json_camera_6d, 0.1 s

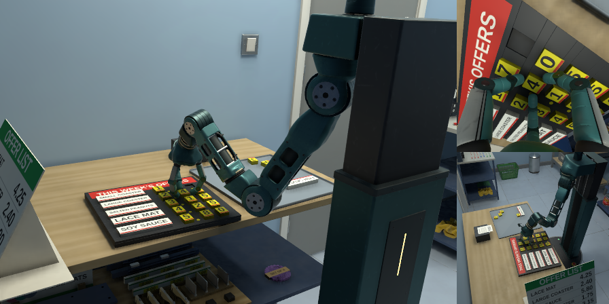R -138 115 1389, -9 94 33, 48 33 -81, 41, tips 0 -26 150, 25 14 151, -27 16 153. Base. Camera 1377, 5 -95 -32
{"arm": {"position": [-0.138, 0.115, 1.389], "rotation": [0.872, -0.081, 0.484, 0.481, 0.330, -0.812], "gripper": 0.041, "thumb": [0.000, -0.026, 0.150], "index": [0.025, 0.014, 0.151], "middle": [-0.027, 0.016, 0.153]}, "base": [0.000, 0.000, 0.000]}

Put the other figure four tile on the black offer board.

{"arm": {"position": [-0.138, 0.114, 1.389], "rotation": [0.871, -0.079, 0.484, 0.481, 0.332, -0.812], "gripper": 0.058, "thumb": [0.000, -0.041, 0.154], "index": [0.034, 0.020, 0.153], "middle": [-0.027, 0.015, 0.153]}, "base": [0.000, 0.000, -0.001]}
